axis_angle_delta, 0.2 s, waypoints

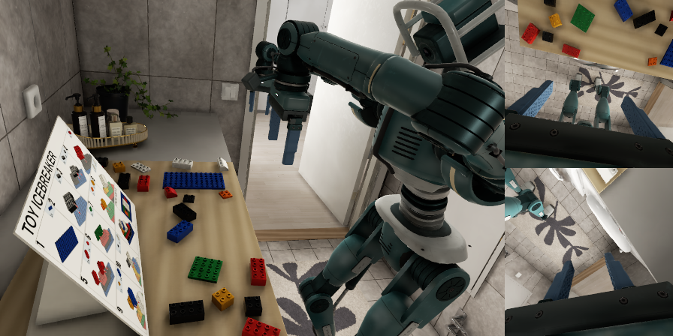R 353 -479 194, -1 0 -100, 90 -43 -1, 50. L 438 79 296, 0 0 -100, 0 -100 0, 110. Base. Camera 644 689 562, -22 -86 -45, -98 18 12

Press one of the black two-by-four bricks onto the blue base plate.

right position: 0.0 0.0 0.0; rotation: 0.51 -0.31 0.80 0.4
left position: 0.0 0.0 0.0
base: -0.4 -2.0 7.3
